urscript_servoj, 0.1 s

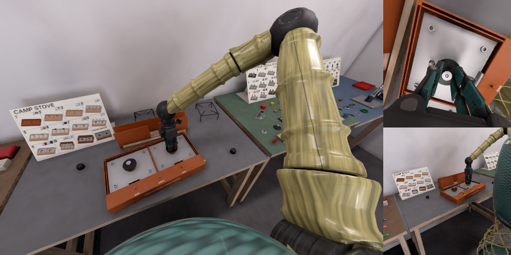R joints 122 27 44 117 -74 -52 -31, 640 -74 103, 1 0 -100, -97 -24 -1, 28. Torso joints 677. Base. Head -18 43. Camera 130 -26 692, 70 -23 -68, -31 -95 0
servoj([2.1377, 0.4636, 0.7647, 2.0349, -1.2835, -0.9114, -0.5476])
rq_move(192)
set_torso([0.677])
set_base([0.000, 0.000, 0.0000])
set_head([-0.3125, 0.7435])

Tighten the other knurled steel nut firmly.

servoj([2.1077, 0.4923, 0.8052, 2.0368, -1.3128, -0.9482, -0.9882])
set_base([0.000, 0.000, -0.0003])
